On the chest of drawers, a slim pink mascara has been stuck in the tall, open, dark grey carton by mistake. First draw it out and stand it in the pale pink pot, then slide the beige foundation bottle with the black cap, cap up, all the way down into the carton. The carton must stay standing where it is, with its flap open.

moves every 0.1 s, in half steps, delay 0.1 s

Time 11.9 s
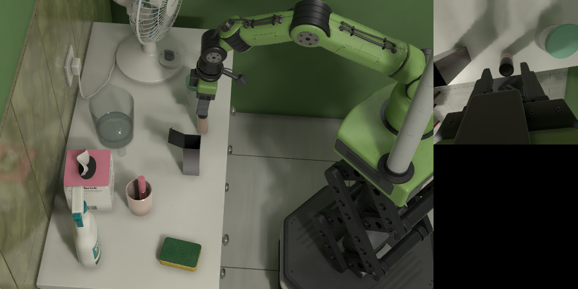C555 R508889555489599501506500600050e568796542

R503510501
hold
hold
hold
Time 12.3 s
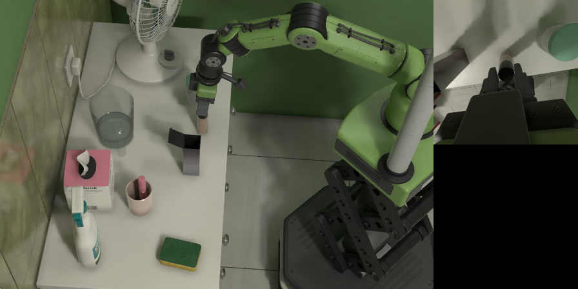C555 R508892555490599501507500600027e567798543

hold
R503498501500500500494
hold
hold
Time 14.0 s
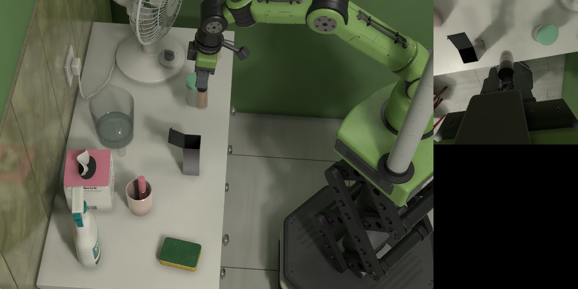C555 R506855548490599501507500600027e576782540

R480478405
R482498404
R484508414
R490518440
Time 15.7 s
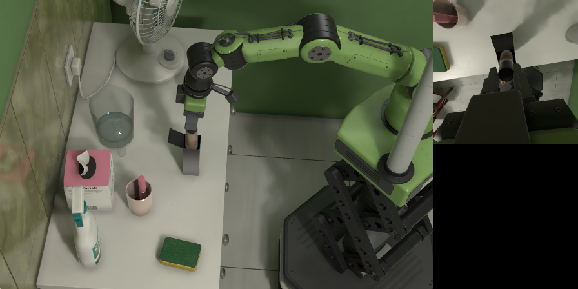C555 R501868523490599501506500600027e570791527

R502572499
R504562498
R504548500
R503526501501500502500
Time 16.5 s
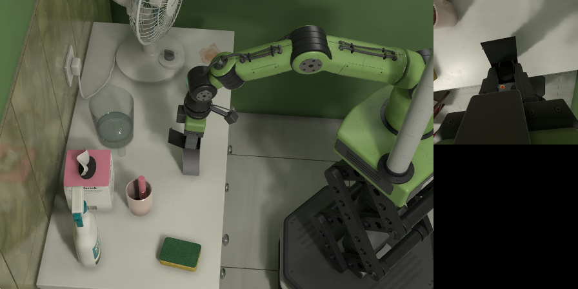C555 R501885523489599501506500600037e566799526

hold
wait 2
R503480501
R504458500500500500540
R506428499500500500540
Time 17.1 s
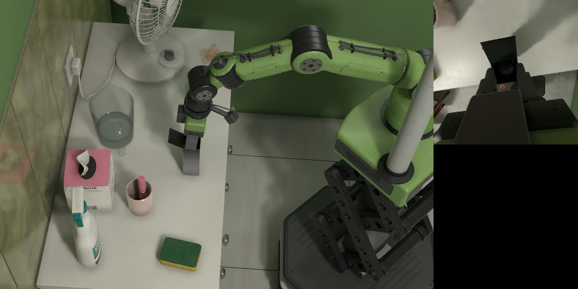C555 R501884523489599501506500600037e567799526

R513408498499502498540
R524398499499502498540
R534402501500500500540
R537424502500500500531
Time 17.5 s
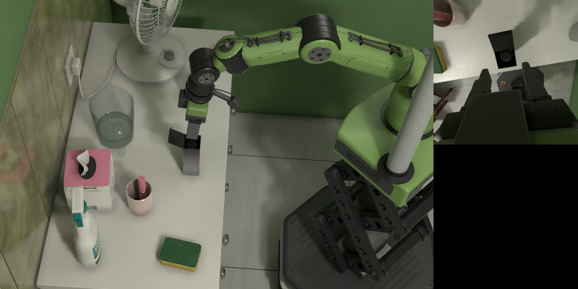C555 R502868523490599501507500600062e571789526

R531450500
R518476500
hold
hold
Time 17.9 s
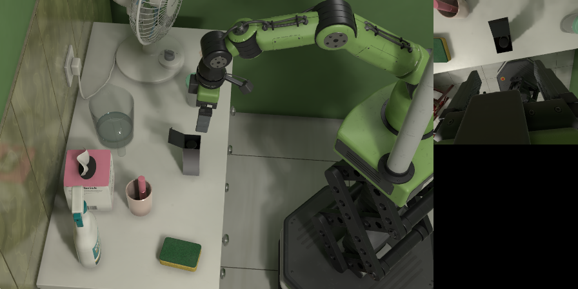C555 R508856523490599501507500600093e577780526

hold
R504498500
hold
hold
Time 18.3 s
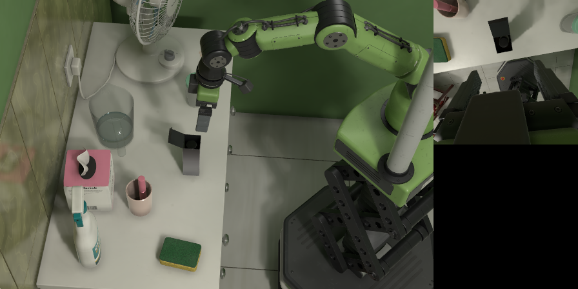C555 R508857523490599501507500600093e577780526

hold
hold
hold
hold
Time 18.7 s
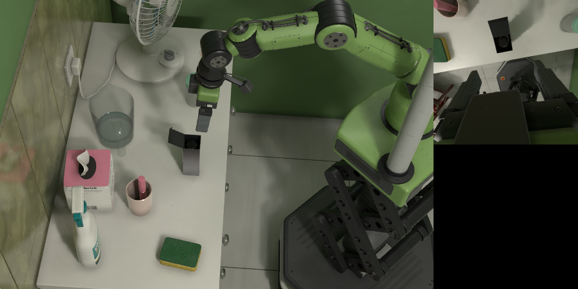C555 R508857523490599501507500600093e577780526

hold
hold
hold
hold
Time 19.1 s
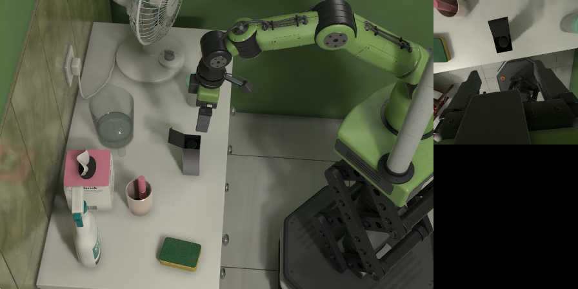C555 R508857523490599501507500600093e577780526

done
